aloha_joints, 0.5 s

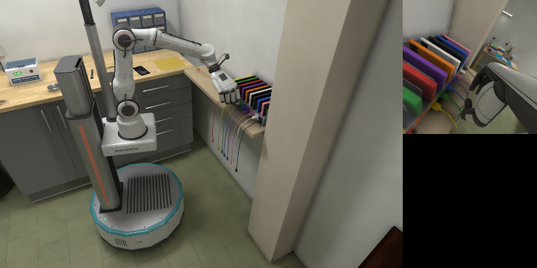R joints -5 1 111 -62 64 82, 614 -75 967, 18 1 -98, 37 -93 5, 14, tips 24 42 155, 25 91 156, 9 62 105, -14 57 94, -30 56 84. Torso joints 392. Base. Camera 241 -1273 1728, 13 78 -61, 98 -18 -1
[-0.085, 0.020, 1.943, -1.089, 1.114, 1.426, 0.10, 0.024, 0.042, 0.155, 0.025, 0.091, 0.156, 0.009, 0.062, 0.105, -0.014, 0.057, 0.094, -0.030, 0.056, 0.084, 0.392, 0.000, 0.000, 0.000]

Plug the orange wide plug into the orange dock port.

[-0.368, -0.176, 2.098, -1.065, 1.132, 1.338, 0.10, 0.024, 0.042, 0.155, 0.025, 0.091, 0.156, 0.009, 0.062, 0.106, -0.014, 0.057, 0.094, -0.030, 0.056, 0.084, 0.392, 0.000, 0.000, 0.000]
